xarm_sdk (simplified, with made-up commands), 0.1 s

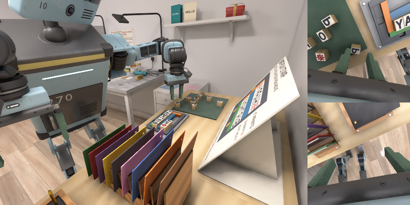R 405 -158 161, -1 0 -100, 0 -100 0, 110. L 322 422 69, -1 0 -100, -44 -90 1, 35. Base. Camera 785 -124 366, -70 59 -41, 67 74 -7
right.set_servo_cartesian([405.4, -158.4, 161.4, 180.0, 0.3, 0.0])
right.set_gripper_position(850)
left.set_servo_cartesian([321.6, 421.6, 69.4, 179.6, 0.2, -26.1])
left.set_gripper_position(271)
base.move(0.0, 0.0, 0.0)

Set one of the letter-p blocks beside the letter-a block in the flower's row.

right.set_servo_cartesian([406.0, -158.4, 161.3, 179.9, 0.4, 0.0])
left.set_servo_cartesian([317.3, 431.1, 66.4, 179.6, 0.2, -23.1])
